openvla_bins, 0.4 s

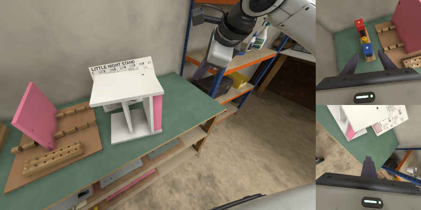R 145 -109 430, -10 31 94, 33 -88 33, 0. L -788 148 352, -21 26 94, 93 -24 27, 75. Base. Head -15 43. Camera 584, 0 -73 -69

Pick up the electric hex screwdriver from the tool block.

128 128 128 128 128 128 0 126 131 140 128 125 123 149 128 128 128 128 128
